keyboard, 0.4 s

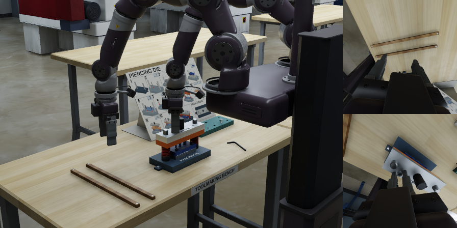R 12 592 1540, 0 100 0, 1 0 100, 17. L -202 551 1361, -1 100 1, -41 -1 91, 70. Base. Camera 736, 0 33 94, 100 0 0

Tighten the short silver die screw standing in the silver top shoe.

R> a2 w5 q51 x1
